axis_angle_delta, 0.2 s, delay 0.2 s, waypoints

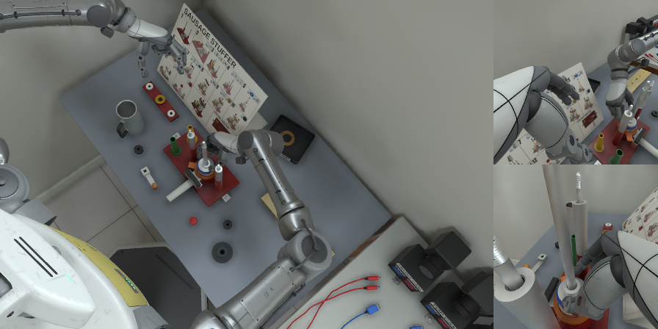R 511 87 115, -61 10 -79, 16 99 0, 23, tips 14 23 134, 17 79 136, 6 47 80, -11 44 71. L 575 297 337, -29 -41 -87, -81 58 0, 79, tips 11 -3 134, 26 -99 136, 7 -99 135, -11 -43 71. Base. Camera 236 -211 1340, 27 15 -95, 65 -76 7

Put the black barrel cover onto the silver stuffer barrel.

right position: 0.2 -0.1 0.8; rotation: 0.45 0.88 -0.17 0.3; gripper: 2.4; thumb: 0.0 -0.1 0.0; index: 0.0 -0.1 0.0; middle: 0.0 0.0 0.0; ring: 0.0 0.0 -0.1
left position: 0.0 0.0 0.0; rotation: 0.70 -0.68 0.23 0.9; gripper: 7.8; thumb: 0.0 0.0 0.0; index: 0.0 0.0 0.0; middle: 0.0 0.0 0.0; ring: 0.0 0.0 0.0
base: 0.0 0.0 0.0
